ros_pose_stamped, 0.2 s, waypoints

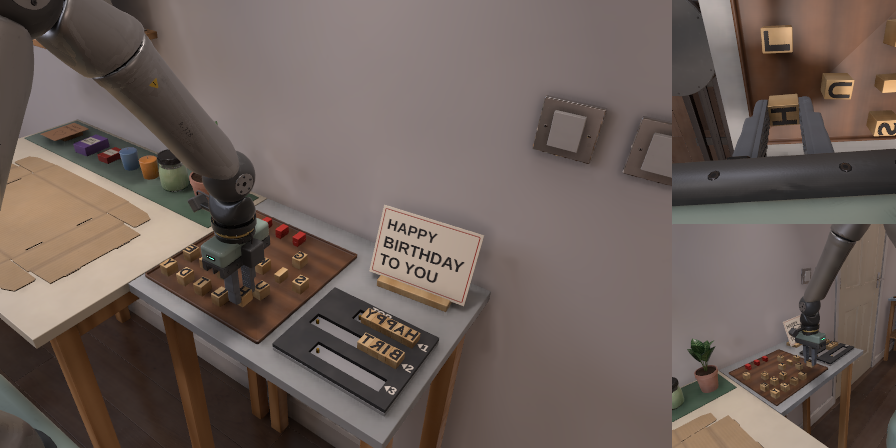R 473 31 56, 0 0 -100, 100 4 0, 25. Base. Camera 15 -483 645, 68 48 -56, 58 -81 2
pose: {position: {x: 0.4729, y: 0.0306, z: 0.0559}, orientation: {x: 0.694, y: 0.720, z: 0.002, w: 0.000}}
gripper: {position: 0.0249}
base: {forward: 0.0000, left: 0.0000, turn_left: 0.000}

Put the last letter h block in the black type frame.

pose: {position: {x: 0.4822, y: -0.0049, z: 0.0694}, orientation: {x: 0.697, y: 0.717, z: 0.007, w: 0.005}}
gripper: {position: 0.0000}
base: {forward: 0.0000, left: -0.0002, turn_left: 0.000}
